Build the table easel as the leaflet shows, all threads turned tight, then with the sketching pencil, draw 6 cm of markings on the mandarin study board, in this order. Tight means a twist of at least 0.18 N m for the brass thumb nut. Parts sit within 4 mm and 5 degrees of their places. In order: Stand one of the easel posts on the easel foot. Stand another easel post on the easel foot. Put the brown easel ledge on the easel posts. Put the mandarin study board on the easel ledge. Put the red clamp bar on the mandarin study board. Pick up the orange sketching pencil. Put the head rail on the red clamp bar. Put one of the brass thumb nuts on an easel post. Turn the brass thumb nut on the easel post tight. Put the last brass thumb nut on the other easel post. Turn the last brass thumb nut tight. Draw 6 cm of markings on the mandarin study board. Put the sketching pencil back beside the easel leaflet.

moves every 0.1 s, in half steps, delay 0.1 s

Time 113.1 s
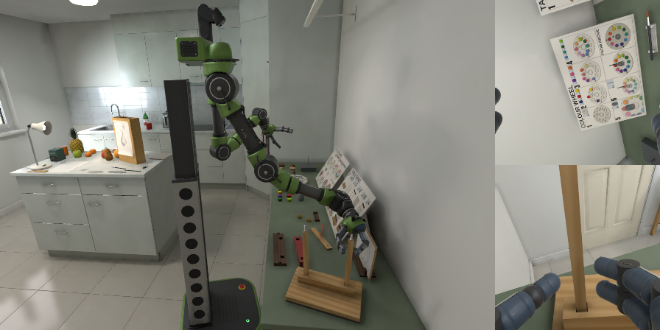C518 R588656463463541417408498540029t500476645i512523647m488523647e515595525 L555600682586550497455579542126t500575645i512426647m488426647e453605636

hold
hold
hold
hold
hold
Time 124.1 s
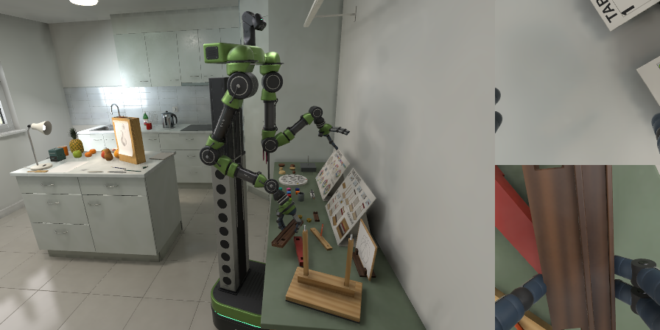C518 R545685547513599495418514556050t500467644i512535647m488535647e449594582 L638600660573550454482579559126t500575645i512426647m488426647e528605672

Rt500531490i500473492m500472492
hold
hold
hold
hold
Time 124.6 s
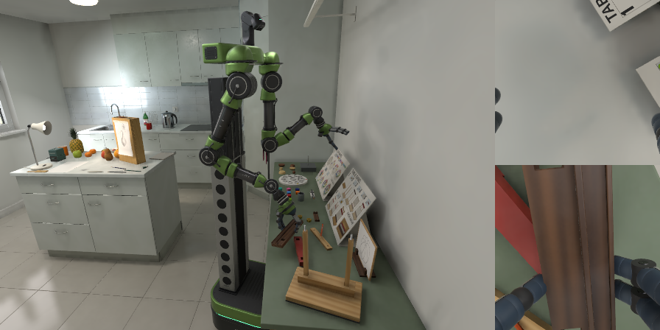C518 R545685547513599495418514556050t500467645i512535647m488535646e449594582 L639601661573550455482579559126t500575645i512426647m488426647e528605672

hold
hold
hold
hold
hold
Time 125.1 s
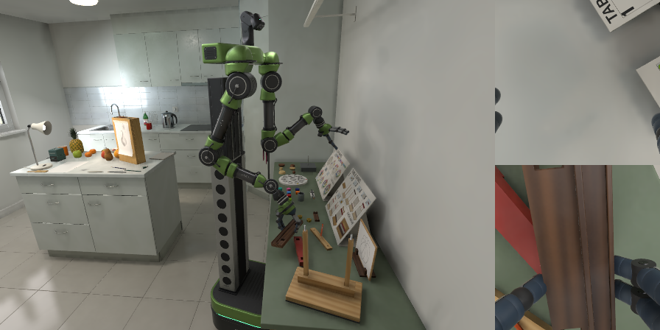C518 R545685547513599495418514556050t500467645i512535647m488535646e449594582 L638600661573550455482579559126t500575645i512426647m488426647e528605672

hold
hold
hold
hold
hold
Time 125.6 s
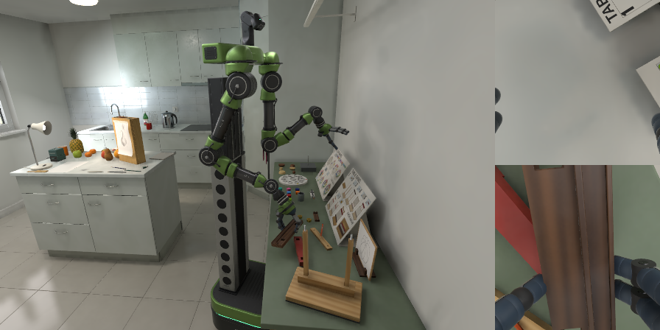C518 R545685547513599495418514556050t500467645i512535647m488535646e449594582 L638600661573550455482579559126t500575645i512426647m488426647e528605672

hold
hold
hold
hold
hold
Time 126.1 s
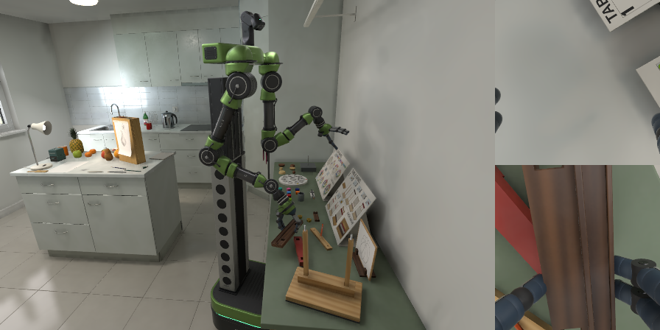C518 R545685547513599495418514556050t500467645i512535647m488535646e449594582 L638600661573550455482579559126t500575645i512426647m488426647e528605672

hold
hold
hold
R503490490500506500500
R505480478500512500500
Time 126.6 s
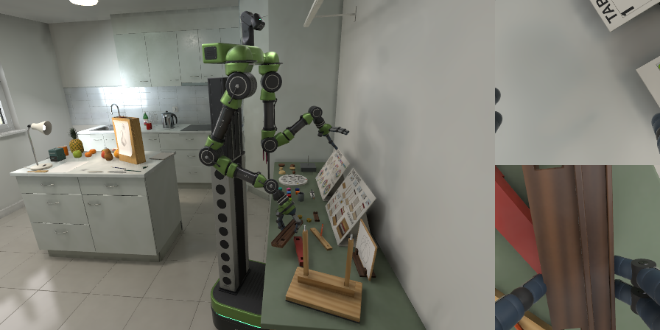C518 R545685547513599495418514556050t500467645i512535647m488535646e449594582 L638600661573550455482579559126t500575645i512426647m488426647e528605672

R512464459500522498500
R519448441500530498500
R525430419500542498500
R528416401500550498500
R528406389502556498500
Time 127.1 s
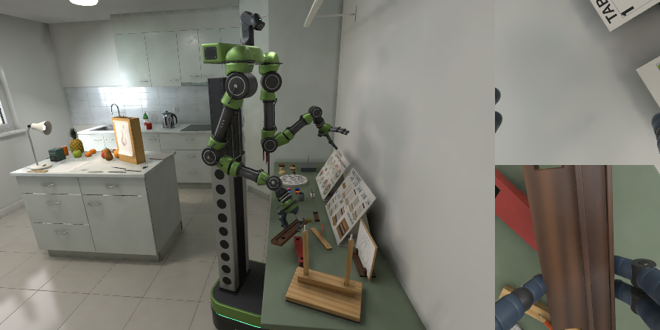C518 R549675536513599493431515571050t500467645i512535647m488535646e455596586 L638600661573550455482579559126t500575645i512426647m488426647e528605672

R529402381504556498500
R527400379506556496500
R525400379506556496500
R521400379510556499500
R519400377512554499500
